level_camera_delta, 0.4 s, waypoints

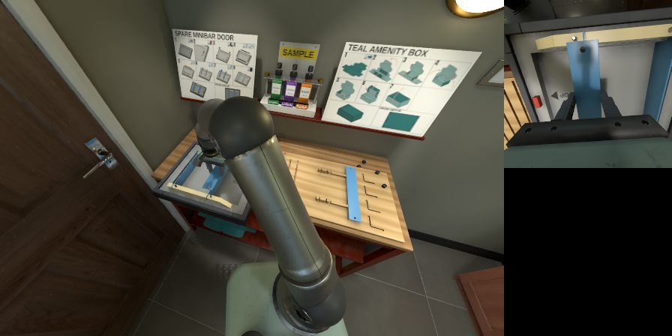R -158 580 481, 0 100 -1, -95 1 31, 46. Base. Camera 697, 0 75 66, 100 0 0

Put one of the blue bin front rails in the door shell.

R381508517501501501490 B500500500
